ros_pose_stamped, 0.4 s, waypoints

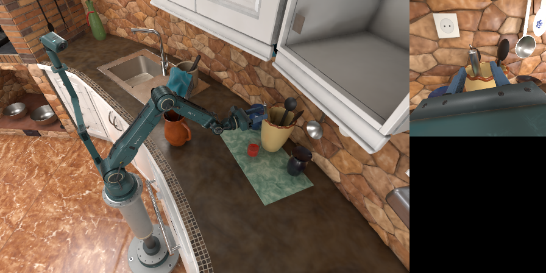R 659 -186 238, 92 -37 16, -39 -91 15, 55. Camera -35 -649 921, 42 54 -73, 79 -62 0
pose: {position: {x: 0.6593, y: -0.1857, z: 0.2375}, orientation: {x: 0.642, y: -0.075, z: 0.736, w: 0.199}}
gripper: {position: 0.0546}

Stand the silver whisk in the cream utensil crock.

pose: {position: {x: 0.6217, y: -0.1679, z: 0.2418}, orientation: {x: 0.792, y: -0.022, z: 0.583, w: 0.178}}
gripper: {position: 0.0716}
